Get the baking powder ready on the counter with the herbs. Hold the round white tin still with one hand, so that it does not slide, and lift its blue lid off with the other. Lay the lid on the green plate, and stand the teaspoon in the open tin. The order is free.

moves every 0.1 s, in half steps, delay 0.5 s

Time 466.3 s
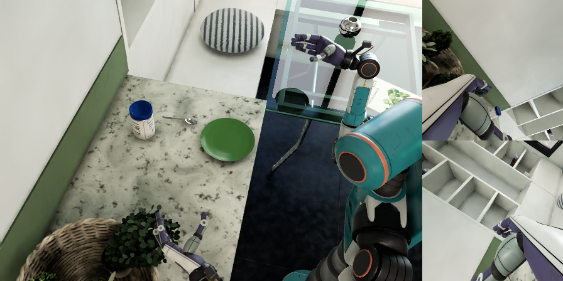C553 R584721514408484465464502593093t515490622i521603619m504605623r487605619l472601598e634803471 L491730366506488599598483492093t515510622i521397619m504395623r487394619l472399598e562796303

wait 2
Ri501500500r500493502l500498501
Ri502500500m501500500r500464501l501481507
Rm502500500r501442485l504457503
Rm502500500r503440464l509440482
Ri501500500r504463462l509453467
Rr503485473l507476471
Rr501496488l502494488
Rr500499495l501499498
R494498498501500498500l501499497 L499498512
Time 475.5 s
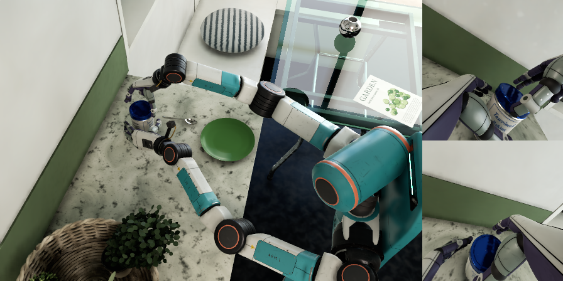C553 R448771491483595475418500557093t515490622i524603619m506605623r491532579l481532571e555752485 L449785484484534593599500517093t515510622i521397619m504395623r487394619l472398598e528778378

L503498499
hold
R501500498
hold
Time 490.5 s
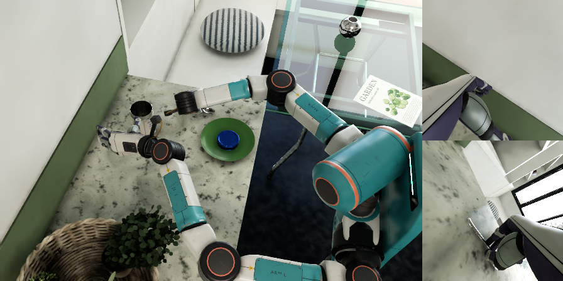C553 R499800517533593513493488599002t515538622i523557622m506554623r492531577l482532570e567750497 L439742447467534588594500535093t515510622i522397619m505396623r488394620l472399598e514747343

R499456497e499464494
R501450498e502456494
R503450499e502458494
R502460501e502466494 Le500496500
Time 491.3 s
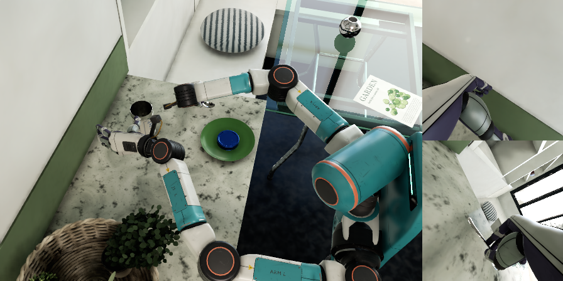C553 R499790517533593513493488599002t515538622i524557622m506554623r492529570l483531562e567742496 L439742448468534588594500535093t515510622i522397619m505396623r488394620l472399598e514747343

R501498498
hold
hold
R493490495499498504500
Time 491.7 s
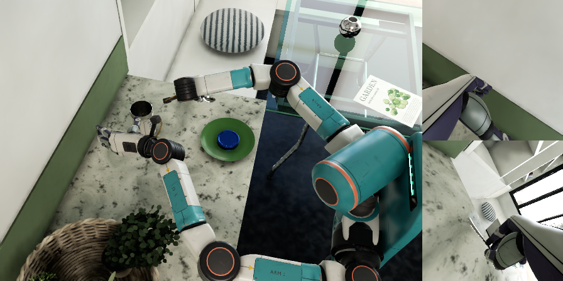C553 R499784517533593513493488599002t515538622i524557622m506554623r492529570l483531562e567737495 L439743447468534588594500535093t515510622i522397619m505396623r488394620l472399598e514747343

R482482490498498511500
R466468482498496518500
R455456477498494525500t500506498r500501498
R446446473497494532500
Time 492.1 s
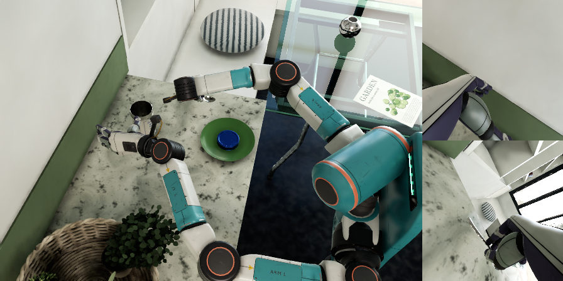C553 R499784517533593513493488599002t515538622i524557622m506554623r492529570l483531562e567737495 L439742447468534588594500535093t515510622i522397619m505396623r488394620l472399598e514747343

R440442471495494535500
R437440469494492537500
R435440468496492538500
R436442466496492538500
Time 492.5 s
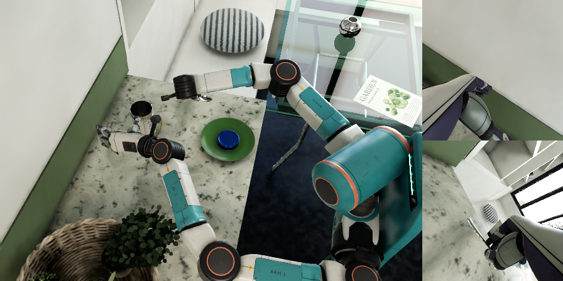C553 R495781515526596513492489599002t515538622i524557622m506554623r492529570l483531562e567736494 L439742448468534588594500535093t515510622i522397619m505396623r488394620l472399598e514747343

R436446466494492537500m500496498
R433458467495492535500t500506498
R428472463497492537500
R425484464495492535500t500507497r500500498l501501500
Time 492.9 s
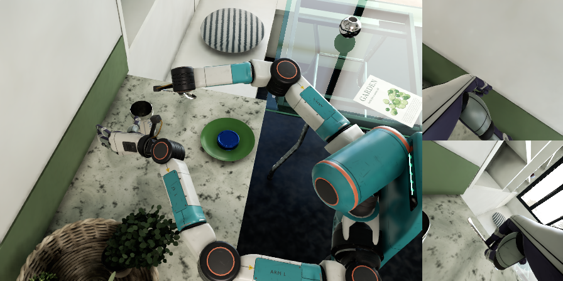C553 R481769508501600510490490599002t515538622i524557622m506554623r492530569l483531562e565732491 L439742447468534588594500535093t515510622i522397619m505396623r488394620l472399598e514747343

R425492464496492534500t500508497i499497499r500500497l501500499
R432498468496494531500m499496498r500500496l501500499
R441502472495496528500m499495498l501500499
R460500480498496521500r499500497l501500499 L503498502
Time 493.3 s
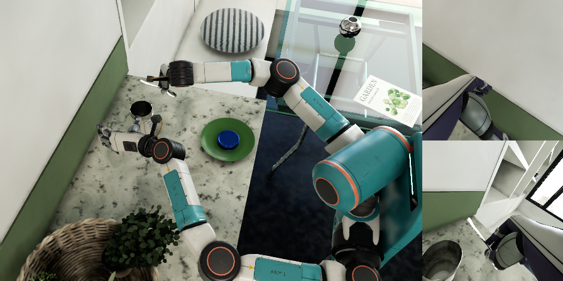C553 R466757501473596505487491599002t514538622i524557622m507553623r492530569l483531562e562730487 L439742448468534588594500535093t515510622i522397619m505396623r488394620l472399598e514747343

R475500488500498514500
R487498494t501506498i500498500m500496498
Rt501505498r500500499l501500502
Rr500500501
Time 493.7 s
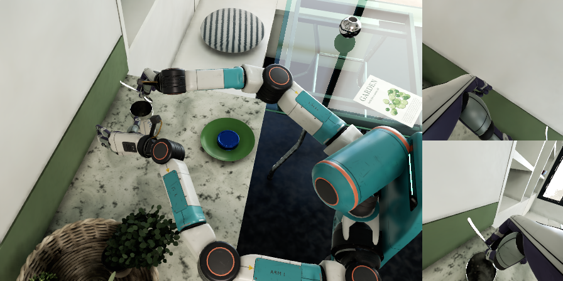C553 R448755493450587500484491598002t514538622i523556621m506554623r492530568l483531561e557732482 L439742447468534588594500535093t515510622i522397619m505396623r488394620l472399598e514747343

Rl501501503
R503500499t500506498m500497499
R506506499
R507516500
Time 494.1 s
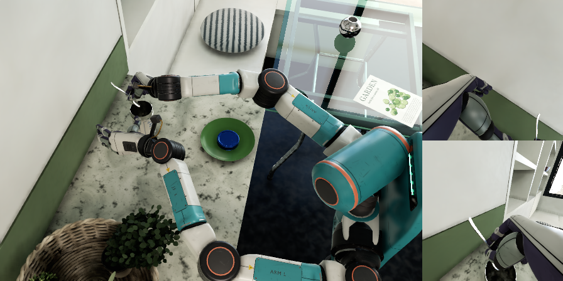C553 R441755490441581498483490598002t514538622i524557622m506554623r492530566l483531559e554734480 L439742448468534588594500535093t515510622i522397619m505396623r488394620l472399598e514747343

R512526501
R517534500
R522540500
R522542500
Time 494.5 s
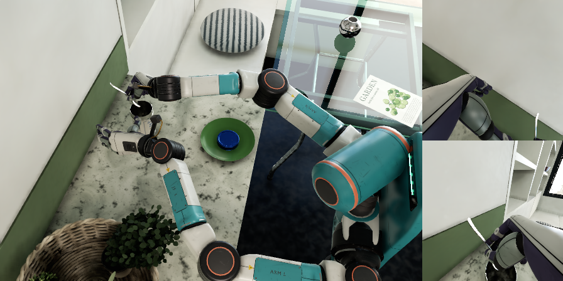C553 R441755490441581498483490598002t514538622i524556622m507553623r492530568l483531561e554734480 L439742448468534588594500535093t515510622i522397619m505396623r488394620l472399598e514747343

R519540501
R517536500
R516526498
R512520501t501504499i500499500r499500500 L501498498
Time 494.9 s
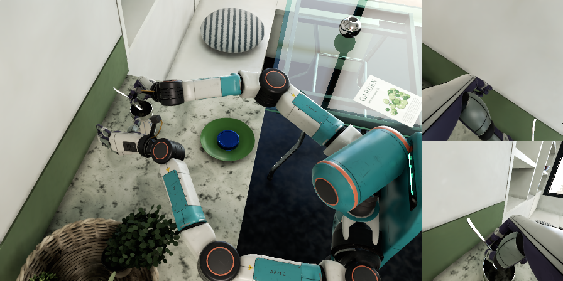C553 R444761490441581498483490598002t514538622i524556622m507554623r492530568l483531561e556737484 L439742448468534588594500535093t515510622i522397619m505396623r488394620l472399598e514747343

R504512501t500501500m500499500r499500500l500500501
R502504501t500499500i500501500m500501500r500500499l500500499 L499500502
Rr500500499l501500500
Ri500502500m500501499l501500500
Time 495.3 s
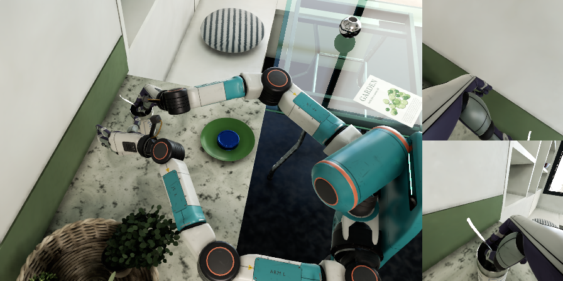C553 R448770489441581498483490598002t514538622i524556622m507554623r492530569l483531561e560740488 L439743447468534588594500535093t515510622i522397619m505396623r488394620l472399598e514747343

Rt500499500m500501500
Rt500497500i500503501m500503500
Rt500496500i500504501m500506500r500500503l500500502
Rt501498500m500506500l500500505
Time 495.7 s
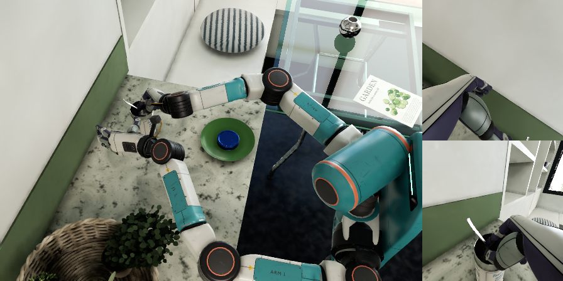C553 R449773490441581498483490598004t514536622i524557622m507554624r492530569l482531561e561741490 L439742447468534588594500535093t515510622i522397619m505396623r488394620l472399598e514747343

Rr500502504l500500505
Rr500501503l501500505
Rr499501503l501501504
Rr499500503
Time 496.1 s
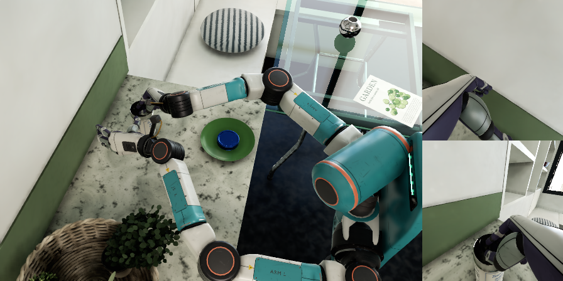C553 R449773490441581498483490598007t514535622i524558622m507556623r492530569l482531561e561741490 L439742448468534588594500534093t515510622i522397619m505396623r488394620l472399598e514747344

Rl500501502
Rr500500502l500501502
Rl500501502
hold
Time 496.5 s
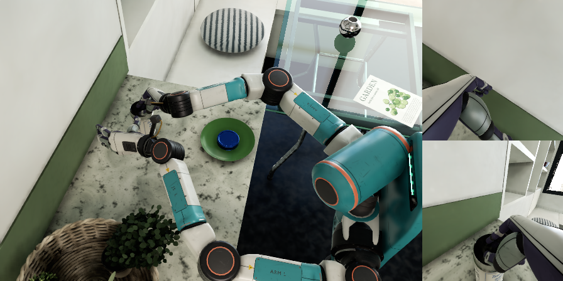C553 R449773490441581498483490598013t515533622i524562623m507562623r492531575l482531567e561741490 L439742448468534588594500534093t515510622i522397619m505396623r488394620l472399598e514747344

R501498496
hold
L501498498
R501498498
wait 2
R500488500
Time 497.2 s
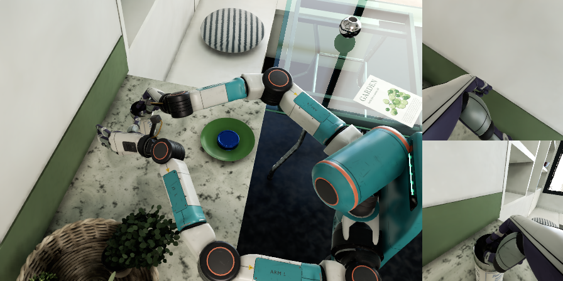C553 R449773489441581498483490598013t515533622i524562623m507562623r491531578l482532570e561741490 L439742447468534588594500535093t515510622i522397619m505396623r488394620l472399598e514747343

R502476501
R506462499
R512452501t500499500i500501500m499501500
R528442505t500495500i500505501m499505500
R543444508t500492500i500508501m500508500
R559450509t500490500i500510500m500510500
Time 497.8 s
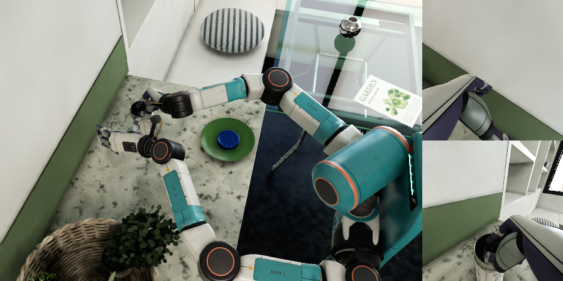C553 R449772489441581498483490598013t515533622i524562623m507562623r491531578l482532570e561741490 L439742447468534588594500535093t515510622i522397619m505396623r488394620l472399598e514747343

R573456511t500489500i500511500m500510500
R576462513t500489500i500511500m500511500e561484539
R570468514t500489500i500511499m500511500e557488534
R554476510t500489500i500511499m500511499e544494525
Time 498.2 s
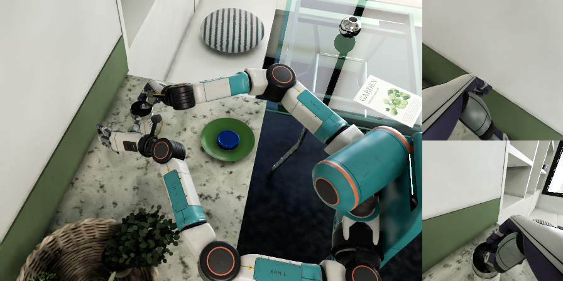C553 R452762490441581498483490598016t515532622i524563623m506563623r491531578l482532570e563737491 L439742448468534588594500534093t515510622i522397619m505396623r488394620l472399598e514747343

R536484508t500488500i500511499m500511500e530496516
R519490504t500488500i500511499m500511500 L502500501
Rt500489500i500510498m500511500
Rt500489500i500510498m500511500
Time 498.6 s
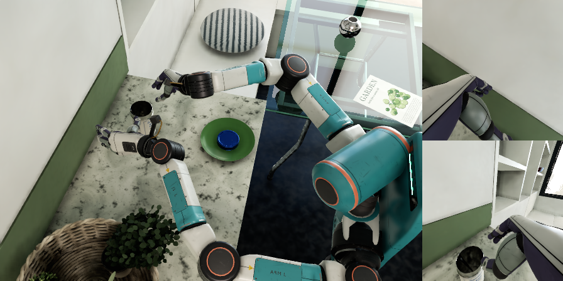C553 R468752493440580498483490598046t515517622i524578624m506578623r491531578l482532570e577732501 L439742447468534588594500535093t515510622i522397619m505396623r488394620l472399598e514747343

R500500500t500489499i500510497m500511499
Rm500507500
Rt500496500
hold
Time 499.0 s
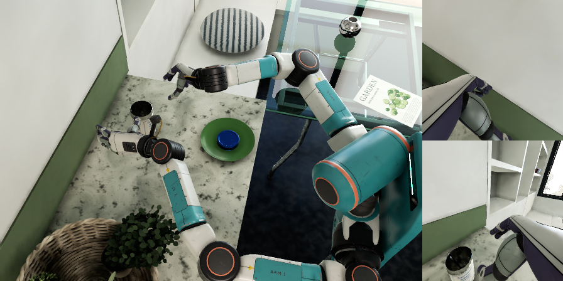C553 R475749494441580498483490598071t515505622i524591623m506591623r491531578l482532570e581732503 L439742447468534588594500535093t515510622i522397619m505396623r488394620l472399598e514747343

R499498502
hold
R503498499
L503496499
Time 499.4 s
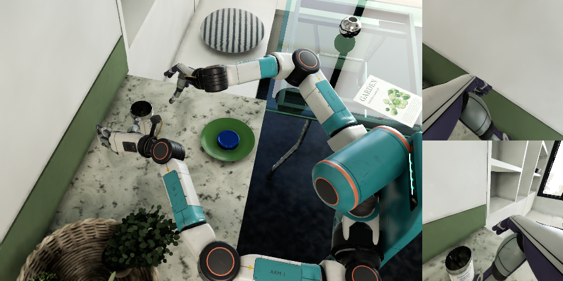C553 R475749494441581498483490598093t515492622i524603619m506604623r491531578l482532570e581732503 L439742448468534588594500535093t515510622i522397619m505396623r488394620l472399598e514747343

R500500500
R499500502
R502498501
hold
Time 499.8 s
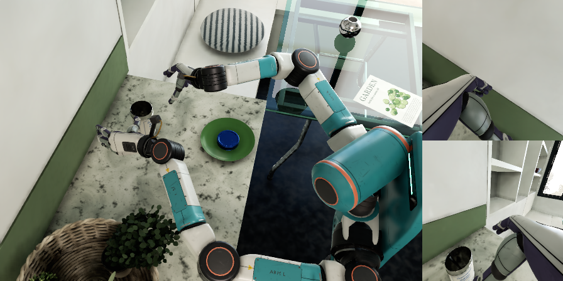C553 R474749494441581498483490598093t515490622i524604619m506605623r491531578l482532570e581732503 L439743447468534588594500535093t515510622i522397619m505396623r488394620l472399598e514747343

hold
hold
hold
hold
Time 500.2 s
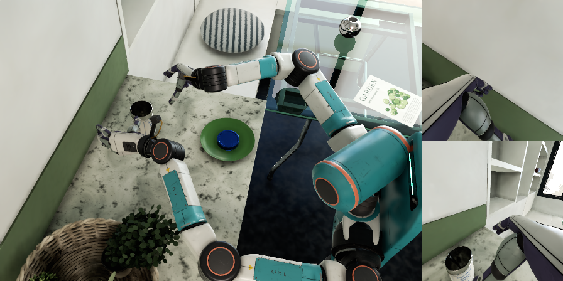C553 R474749494441581498483490598093t515490622i524604619m506605623r491531578l482532570e581732503 L439742448468534588594500535093t515510622i522397619m505396623r488394620l472399598e514747343

hold
hold
hold
hold
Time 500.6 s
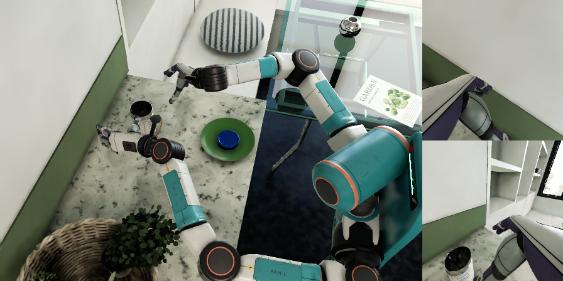C553 R475749495441581498483490598093t515490622i524604619m506605623r491531578l482532570e581732503 L439742448468534588594500534093t515510622i522397619m505396623r488394620l472399598e514747343

hold
hold
hold
hold
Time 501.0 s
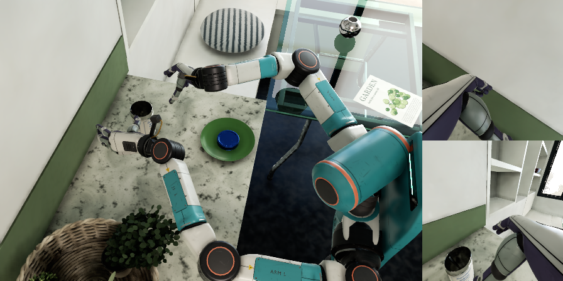C553 R475749495441581498483490598093t515490622i524604619m506605623r491531578l482532570e581732503 L439742448468534588594500534093t515510622i522397619m505396623r488394620l472399598e514747343

hold
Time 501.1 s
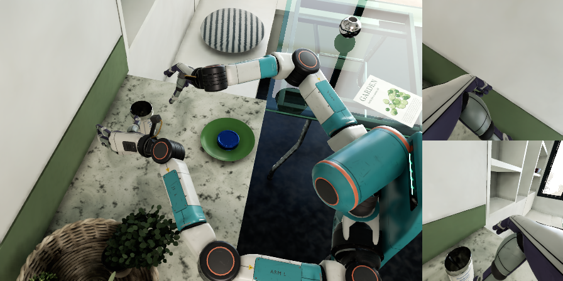C553 R475749495441581498483490598093t515490622i524604619m506605623r491531578l482532570e581732503 L439742448468534588594500534093t515510622i522397619m505396623r488394620l472399598e514747343

hold
hold
hold
hold
R502498497 L502498497
hold
hold
hold
hold
hold
hold
hold
hold
hold
hold
hold
hold
hold
hold
hold
hold
hold
R503498499 L503496499
hold
L501500503
R502498501
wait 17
L502498497
L498500496
R499500497
hold
R502498501
hold
L501498498
R504498501 L502498501
L502498501
hold
R500500500
hold
hold
hold
hold
hold
hold
hold
R501498498 L501498498
R502500501 L501500503
R502498501
hold
R500498500
hold
hold
hold
hold
hold
hold
hold
hold
hold
hold
hold
hold
hold
hold
R502498497 L502496497
hold
L498500496
hold
hold
hold
hold
R503498502
hold
hold
R501498498
hold
hold
hold
hold
hold
hold
hold
L500498500
L499500502
hold
L502498501
hold
hold
hold
L502498497
hold
hold
hold
hold
hold
hold
hold
hold
hold
R503498499 L503498499
hold
hold
L499498497
R499498497
hold
hold
hold
hold
hold
hold
hold
hold
hold
hold
hold
hold
hold
L504498501
done
